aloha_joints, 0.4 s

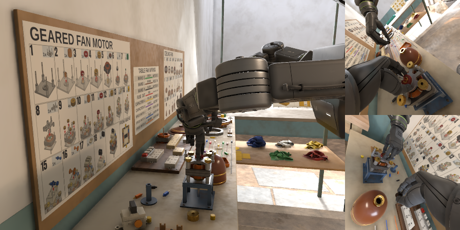R joints 129 66 -146 122 -94 25 -172, 463 -223 202, 4 4 -100, 71 70 6, 8, tips 12 29 104, 19 50 105, 5 50 105, -9 36 47, -18 35 43. L joints 89 26 -105 94 108 -40 -33, 477 -34 161, 0 -2 -100, 0 100 -2, 23, tips 13 -21 105, 20 -57 105, 5 -56 105, -8 -34 51, -18 -34 46. Torso joints 767. Camera 385 840 453, 20 -96 -18, -98 -20 0
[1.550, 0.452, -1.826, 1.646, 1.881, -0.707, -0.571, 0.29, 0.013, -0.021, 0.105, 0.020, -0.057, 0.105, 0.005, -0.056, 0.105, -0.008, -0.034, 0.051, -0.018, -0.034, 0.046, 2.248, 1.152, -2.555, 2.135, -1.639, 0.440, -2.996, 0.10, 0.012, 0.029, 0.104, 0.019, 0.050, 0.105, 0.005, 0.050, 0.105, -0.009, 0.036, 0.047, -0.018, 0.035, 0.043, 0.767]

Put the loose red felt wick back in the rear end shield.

[1.550, 0.452, -1.825, 1.646, 1.881, -0.707, -0.571, 0.33, 0.013, -0.018, 0.105, 0.020, -0.058, 0.105, 0.005, -0.058, 0.105, -0.008, -0.034, 0.051, -0.017, -0.034, 0.045, 2.248, 1.152, -2.555, 2.135, -1.639, 0.440, -2.996, 0.00, 0.013, 0.037, 0.102, 0.018, 0.045, 0.103, 0.005, 0.047, 0.104, -0.009, 0.036, 0.047, -0.018, 0.034, 0.044, 0.767]
